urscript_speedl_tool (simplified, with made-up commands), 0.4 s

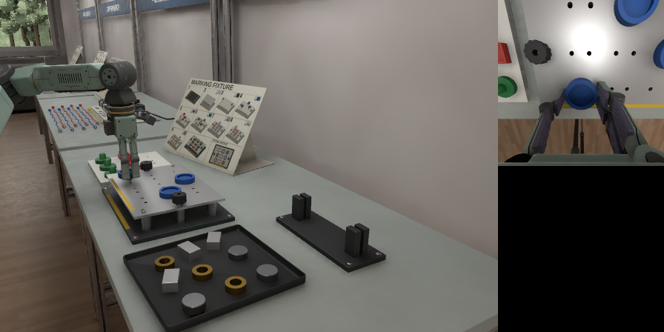R -326 354 1060, 0 100 0, 47 0 -88, 52. Base. Camera 1305, 0 31 95, 100 0 0

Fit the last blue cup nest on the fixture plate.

speedl(in_tool([0.001, -0.003, 0.019, 0.00, 0.00, 0.00]), a=5)
rq_move(165)
set_base([0.000, 0.000, 0.000])
